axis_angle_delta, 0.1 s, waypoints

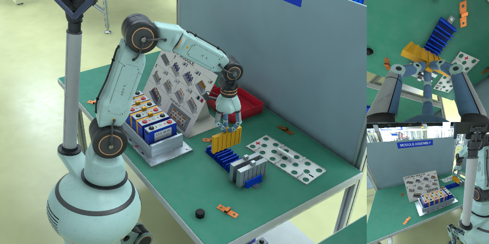R 391 -112 186, 1 0 -100, 100 0 1, 9, tips 0 -12 144, 12 6 144, -11 6 144. Base. Camera -502 -1191 1153, 45 70 -56, 84 -54 0

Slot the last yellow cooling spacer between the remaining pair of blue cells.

position: -2.4 4.2 2.2; rotation: 0.29 0.38 0.88 0.7; gripper: 0.0; thumb: 0.0 0.8 -0.4; index: -1.2 -0.6 -0.7; middle: 1.2 -0.6 -0.7
base: 0.0 0.0 0.0
